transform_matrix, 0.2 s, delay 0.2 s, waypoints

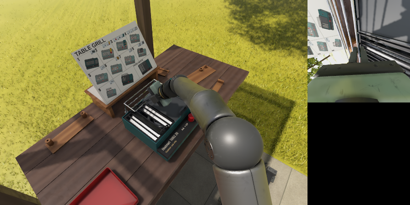R 682 -318 180, 68 21 -70, -72 0 -70, 10. Base. Camera 265 39 775, 48 -46 -75, -74 -67 -7
matrix: 0.149 -0.715 0.683 0.682 -0.978 -0.003 0.210 -0.318 -0.148 -0.699 -0.700 0.180; gripper: 0.010
base: 0.000 0.000 0.000

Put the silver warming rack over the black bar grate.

matrix: 0.149 -0.717 0.681 0.661 -0.978 -0.005 0.209 -0.325 -0.146 -0.697 -0.702 0.202
